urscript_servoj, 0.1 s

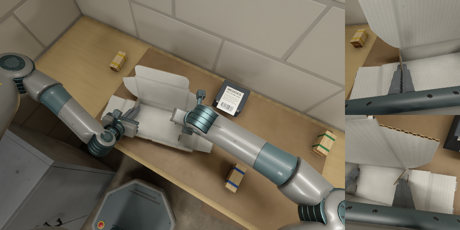R joints 87 42 -96 117 -105 65 -104, 586 -115 68, 22 27 -94, 7 -96 -27, 0. L joints 83 26 -115 132 -160 97 -63, 579 97 35, 77 3 -64, 4 -100 0, 2. Torso joints 755. Base. Camera 354 -176 764, 33 15 -93, 37 -93 -1
servoj([1.5202, 0.7298, -1.6706, 2.0422, -1.8301, 1.1430, -1.8158]) # right
rq_move(255) # right
servoj([1.4427, 0.4497, -2.0047, 2.3006, -2.7938, 1.6955, -1.0997]) # left
rq_move(250) # left
set_torso([0.755])
set_base([0.000, 0.000, 0.0000])

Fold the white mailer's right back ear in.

servoj([1.5606, 0.8391, -1.6058, 2.0592, -1.6149, 1.1345, -1.9548]) # right
servoj([1.4385, 0.4525, -2.0074, 2.2976, -2.7928, 1.6809, -1.1016]) # left
rq_move(249) # left
